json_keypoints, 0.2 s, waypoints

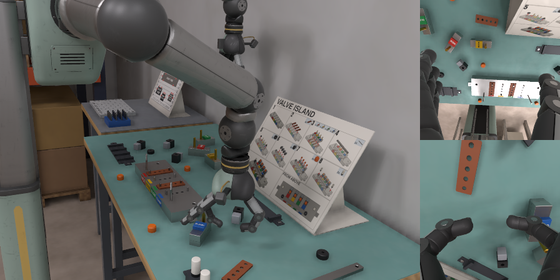R 322 -491 72, 0 1 -100, -74 67 0, 39, tips 0 -30 128, 23 103 129, 0 27 131, -23 102 130. L 558 -21 319, 0 0 -100, 0 -100 0, 126, tips 0 76 145, 23 -74 147, 0 -74 147, -23 -74 147. Base. Camera -54 -1141 534, 41 85 -32, 90 -42 4
{"right": {"points": [321.4, -492.2, 192.1, 343.7, -511.2, 72.0, 299.8, -471.6, 72.1], "thumb": [0.0, -29.6, 128.5], "index": [23.0, 102.9, 129.0], "middle": [0.0, 27.2, 130.7], "ring": [-23.0, 101.6, 130.1]}, "left": {"points": [558.8, -20.8, 439.4, 558.5, -93.6, 319.3, 558.5, 52.5, 319.6], "thumb": [0.0, 75.8, 144.9], "index": [23.0, -74.1, 146.5], "middle": [0.0, -74.1, 146.5], "ring": [-23.0, -74.1, 146.5]}, "base": [0.0, 0.0, 0.000]}

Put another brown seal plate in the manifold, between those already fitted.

{"right": {"points": [308.1, -534.1, 177.6, 323.6, -559.3, 57.6, 292.9, -508.8, 57.6], "thumb": [0.0, -29.5, 128.5], "index": [23.0, 103.4, 128.6], "middle": [0.0, 27.8, 130.6], "ring": [-23.0, 103.2, 129.3]}, "left": {"points": [558.8, -20.7, 439.2, 558.6, -93.6, 319.1, 558.7, 52.5, 319.3]}, "base": [0.2, -0.1, 0.000]}
